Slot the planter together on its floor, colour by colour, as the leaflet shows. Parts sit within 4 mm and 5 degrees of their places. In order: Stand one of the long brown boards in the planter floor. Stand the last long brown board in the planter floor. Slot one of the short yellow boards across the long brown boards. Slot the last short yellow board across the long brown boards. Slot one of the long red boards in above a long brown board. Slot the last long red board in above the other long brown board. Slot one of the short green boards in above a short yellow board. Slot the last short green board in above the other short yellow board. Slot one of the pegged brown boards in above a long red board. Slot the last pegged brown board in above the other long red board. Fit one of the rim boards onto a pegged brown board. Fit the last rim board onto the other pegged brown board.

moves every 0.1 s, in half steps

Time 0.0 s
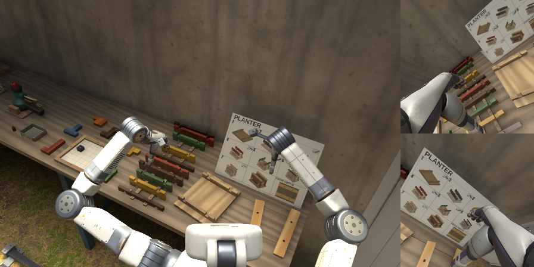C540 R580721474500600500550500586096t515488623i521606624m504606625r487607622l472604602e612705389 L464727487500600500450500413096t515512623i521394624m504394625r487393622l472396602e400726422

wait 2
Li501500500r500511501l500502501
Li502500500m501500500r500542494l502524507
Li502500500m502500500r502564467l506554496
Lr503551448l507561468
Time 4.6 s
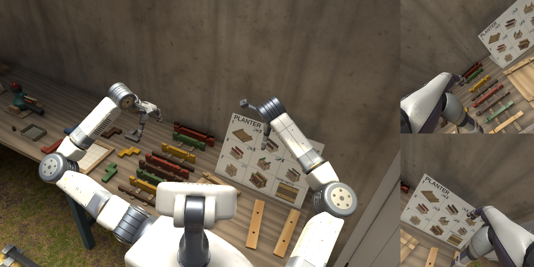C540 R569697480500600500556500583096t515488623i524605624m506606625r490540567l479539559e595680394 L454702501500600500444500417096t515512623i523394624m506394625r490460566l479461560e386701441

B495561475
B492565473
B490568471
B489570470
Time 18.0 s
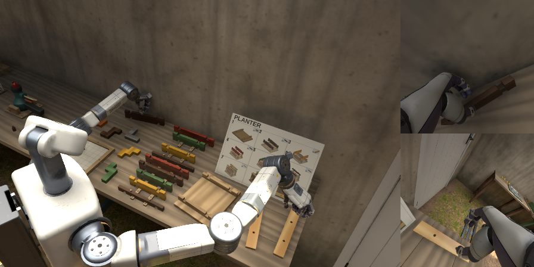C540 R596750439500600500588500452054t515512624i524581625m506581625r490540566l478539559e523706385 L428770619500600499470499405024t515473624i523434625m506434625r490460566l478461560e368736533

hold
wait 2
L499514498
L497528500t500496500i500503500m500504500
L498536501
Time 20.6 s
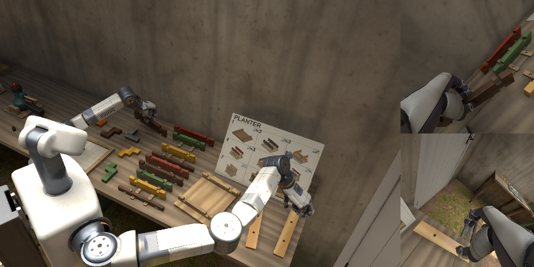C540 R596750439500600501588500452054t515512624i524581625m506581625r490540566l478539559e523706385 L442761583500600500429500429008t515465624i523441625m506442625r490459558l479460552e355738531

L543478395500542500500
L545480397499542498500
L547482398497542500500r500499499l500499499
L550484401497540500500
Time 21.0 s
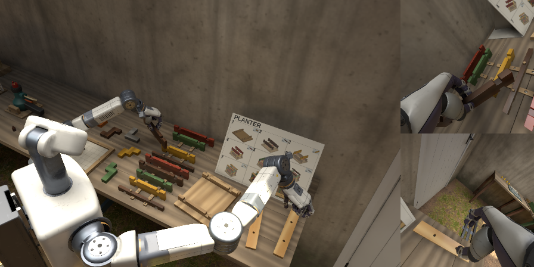C540 R596750439500600500588500452054t515512624i524581625m506581625r490540566l478539559e523706385 L450757563500600500412500452008t515465624i523441625m506442625r490458557l478459551e356739531

L554488400498542501500
L555492402500542500500
L558496402500542500500
L559498407499540498500
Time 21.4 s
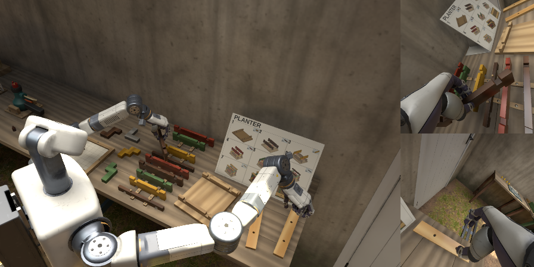C540 R596750439500600500588500452054t515512624i524581625m506581625r490540566l478539559e523706385 L461755543499600500402499478008t515465624i523441625m506442625r490458556l478458551e364742531

L563502409497540500500
L564504410500542500500
L567508411500542500500
L569512411500542500500
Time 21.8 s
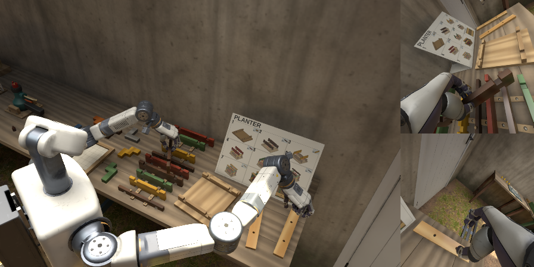C540 R596750440500600500588500452054t515512624i524581625m506581625r490540566l478539559e523706385 L473756526499600500400499506008t515465624i523441625m506442625r490458556l478458551e377745529

L572514412499540498500
L573516413500540500500
L575520415500540500500
L575520415500540500500
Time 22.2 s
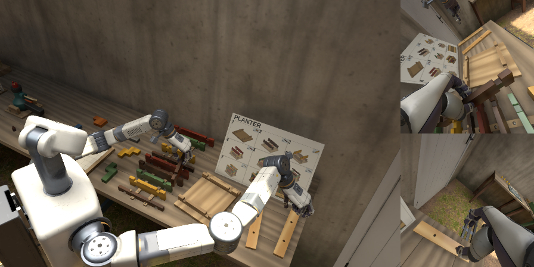C540 R596750440500600500588500452054t515512624i524581625m506581625r490540566l478539559e523706385 L487759508499600500406499533008t515465624i523441625m506442625r490458556l478458551e393747525

L572520419499540498500
L571518420499538498500
L562516431499534498500
L544512449500524500500
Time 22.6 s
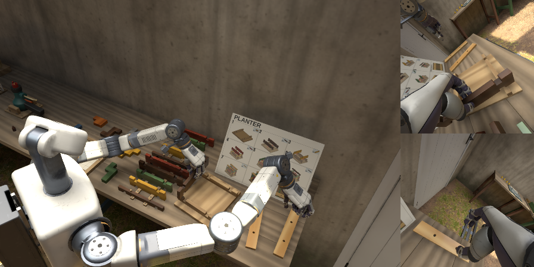C540 R596750439500600500588500452054t515512624i524581625m506581625r490540566l478539559e523706385 L499763495499600500416499554008t515465624i523441625m506442625r490458556l478458551e409747518

L527506469500514500500
L512502486500506500500
hold
hold
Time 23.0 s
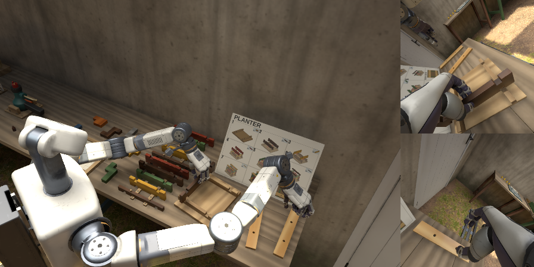C540 R596750439500600500588500452054t515512624i524581625m506581625r490540566l478539559e523706385 L504764489499600500421499562008t515465624i523441625m506442625r490458556l478458551e413747516

hold
L498502501498504497500
L497504500496506498500
L496510501496506498500
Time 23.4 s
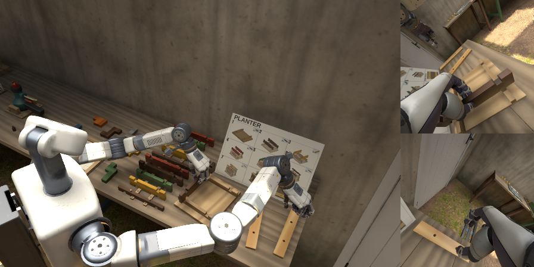C540 R596750439500600500588500452054t515512624i524581625m506581625r490540566l478539559e523706385 L504764489500600498423501564008t515465624i523441625m506442625r490458556l478458551e413747516

L498512501
L498518501
L500520500t501478492i498512496r499499499
L500524500
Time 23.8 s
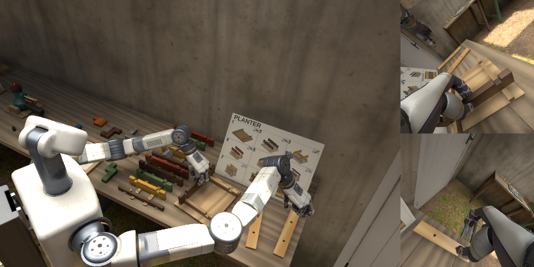C540 R596750439500600501588500452054t515512624i524581625m506581625r490540566l478539559e523706385 L504768489501600498423502564008t515465624i523441625m506442625r490457556l478458551e412749516

L500522500
L500516500
hold
hold
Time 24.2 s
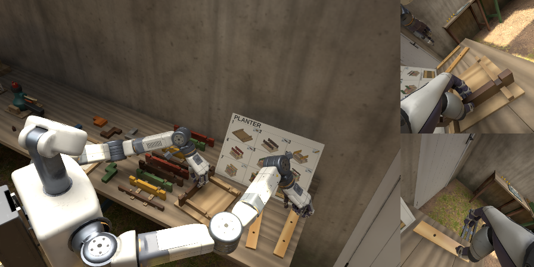C540 R596750439500600501588500452054t515512624i524581625m506581625r490540566l478539559e523706385 L504770489501600498423502564008t515465624i523442625m506442625r489457556l478458551e411750515

hold
L500512500
L502520499
L502524499
L502518499
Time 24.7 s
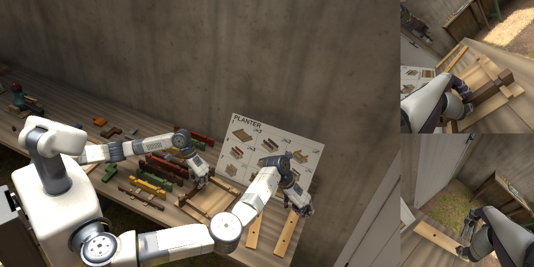C540 R596749439500600501588500452054t515512624i524581625m506581625r490540566l478539559e523706385 L504773489501600498423502564008t515465624i523442625m506442625r489457556l478458551e411751515

L500514500
hold
Lt501477490m500511495
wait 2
L500508500t500488496i499506498m499505498
L500502500500500500500t500500501i500501500m499500500
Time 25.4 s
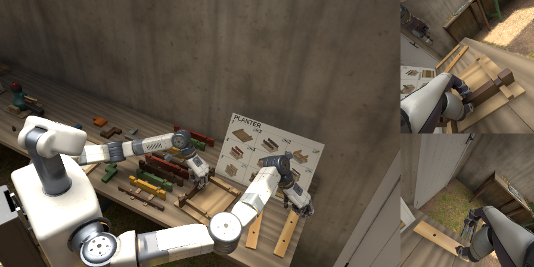C540 R596749439500600501588500452054t515512624i524581625m506581625r490540566l478539559e523706385 L504773489501600498423502564009t515465624i523442625m506442625r489457556l478458551e411752514

L502500499t500502500i500498500m500498500
L502496499t500504500i500496500m500496500
L500482500t500506500i500492500m500492500r500501502l500501501
L498464501500502500500t500501500i500497500m500497500
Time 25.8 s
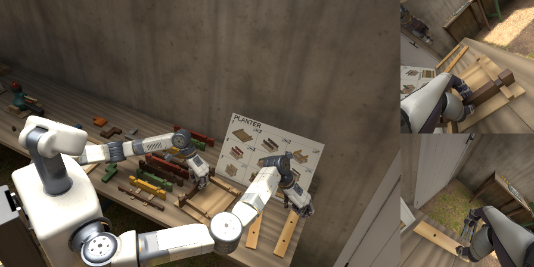C540 R596750440500600500588500452054t515512624i524581625m506581625r490540566l478539559e523706385 L504772489501600498423502564018t515470624i523437625m506438625r489458556l478458551e411751515

L486454508500512500500t500503500i500497500m500496500r500502506l501502505
L470458516500526500500t500501500i500499500r500501504l501501504
L459466525500536500500
L454472528500540500500r501502503l501502503
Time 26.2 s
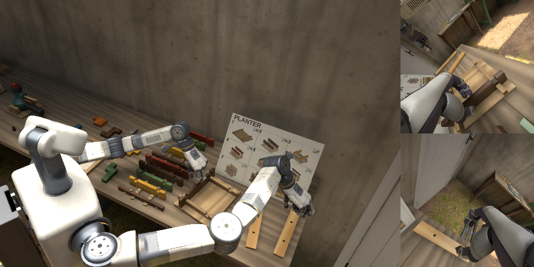C540 R596750439500600501588500452054t515512624i524581625m506581625r490540566l478539559e523706385 L499764491501600498433502574023t515472624i523434625m506434625r490459561l478460555e411747518

L453480526500542500500r501502503
L453486526500544500500r500501503l501501503
L454490525502544499500
L453492526503542500500r500499501
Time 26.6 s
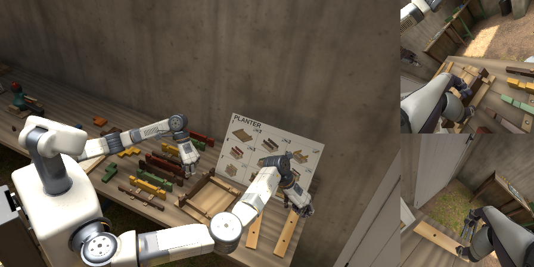C540 R596750439500600501588500452054t515512624i524581625m506581625r490540566l478539559e523706385 L490761497501600498457502590024t515473624i523434625m506434625r490461564l479462558e408744521

L453496526501542502500r500499501l500499501
L453500526501542502500r500499501e487478519
L454504525500542500500e481466528
L454506525500542500500r500500501e476456532
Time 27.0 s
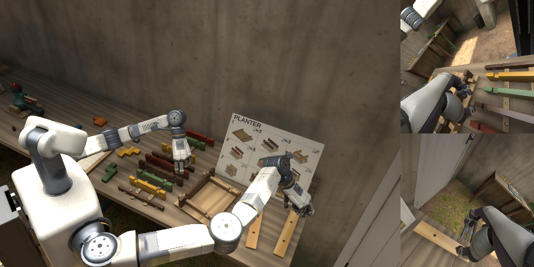C540 R596750439500600501588500452054t515512624i524581625m506581625r490540566l478539559e523707385 L481760502501600499485501599024t515473624i523434625m506434625r490460566l479461559e405740525

L454512525501542502500e476456529
L454514525501542502500e479458525
L454518525501542502500e482460523
L454520525500542500500e481460521
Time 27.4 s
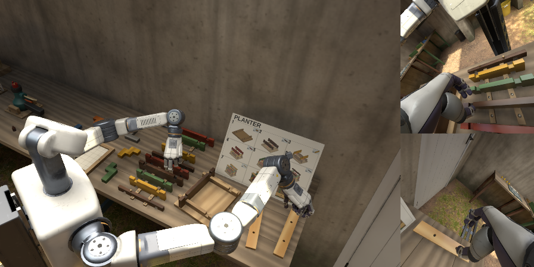C540 R596750439500600501588500452054t515512624i524581625m506581625r490540566l478539559e523706385 L472763507500600500513500599024t515473624i523434625m506434625r490460566l479461559e401732530

L456526524500542500500e481462518
L456528524500542500500e484464516
L459528522501538502500e486470512
L467526519501532502500e490472510
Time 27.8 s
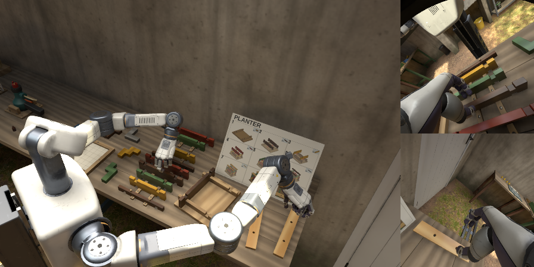C540 R596750439500600500588500452054t515512624i524581625m506581625r490540566l478539559e523707385 L463768512500600500540500592024t515473624i523434625m506434625r490460566l479461559e397725533

L481516511500520500500
hold
hold
L500500500
hold
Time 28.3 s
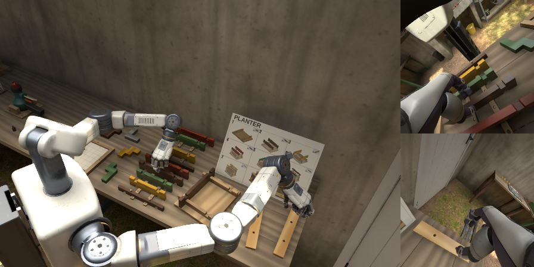C540 R596750439500600500588500452054t515512624i524581625m506581625r490540566l478539559e523706385 L461770513500600500548500588024t515473624i523434625m506434625r490460566l479461559e397723534

L500508500
L500522500
L500532497t500495500i500504500m500504500
L500536497
